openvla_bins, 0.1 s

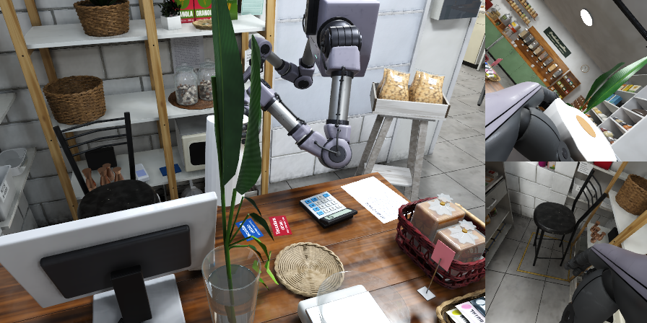R 39 -295 1638, 28 89 35, -96 24 15, 96, tips 15 -12 123, 26 105 124, 5 106 125, -16 106 122, -40 102 103. L -32 -90 963, -63 41 -66, -78 -25 58, 82, tips 15 8 124, 24 -89 126, 5 -90 125, -15 -90 121, -36 -85 109. Base. Camera 838, -1 -84 -54

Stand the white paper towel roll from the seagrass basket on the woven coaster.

128 128 128 128 128 128 255 128 128 128 128 128 128 128 128 128 128 128 128 128 128 128 128 128 128 128 128 128 179 128 128 128 128 128 128 128 128 128 128 128 128 128 128 128 118 118 138
